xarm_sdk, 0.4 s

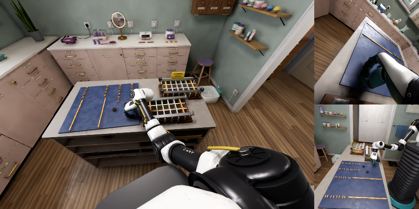R 563 -86 28, 1 2 -100, 48 88 2, 25, tips 15 25 125, 24 64 125, 6 66 126, -10 40 66, -21 39 60. Base. Head -26 48. Camera 64 -37 674, 60 -29 -75, -44 -90 0
arm.set_servo_cartesian([562.7, -86.0, 27.7, 178.6, 0.0, 151.1])
arm.set_gripper_position(220)
arm.move_thumb(15.0, 25.2, 124.7)
arm.move_index(23.9, 64.2, 125.5)
arm.move_middle(6.1, 65.9, 125.7)
arm.move_ring(-9.9, 40.0, 66.0)
arm.move_little(-21.5, 39.0, 59.7)
base.move(0.0, 0.0, 0.0)
head.move(-25.9, 48.0)

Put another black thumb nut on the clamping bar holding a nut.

arm.set_servo_cartesian([562.6, -86.0, 27.4, 178.6, 0.0, 151.1])
arm.set_gripper_position(63)
arm.move_thumb(16.0, 41.2, 121.6)
arm.move_index(23.2, 59.9, 124.3)
arm.move_middle(6.1, 58.6, 123.5)
arm.move_ring(-9.9, 40.0, 63.0)
arm.move_little(-20.5, 39.0, 56.7)
base.move(0.0, 0.1, 0.0)
